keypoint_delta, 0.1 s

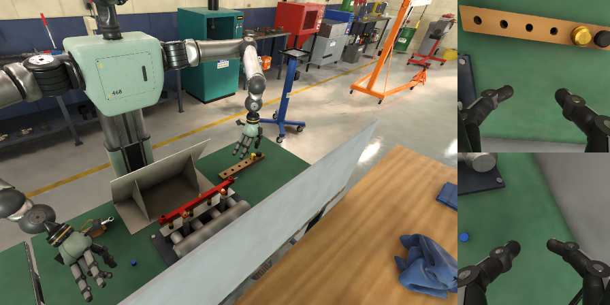R -311 691 317, 71 66 -23, 22 -52 -83, 30, tips 0 -25 144, 23 102 129, 0 23 146, -23 101 131. L 147 668 895, 7 100 -6, 72 -1 69, 48, tips 0 34 145, 23 -99 132, 0 -32 147, -23 -99 132. Base. Camera 833, 3 61 79, 100 -5 0

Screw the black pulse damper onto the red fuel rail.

R500500500499503504501498496t500499500i500500500m500500500r500503497 L516512530476503509520497488t500500500i500496496m500500500r500498498 B500500500
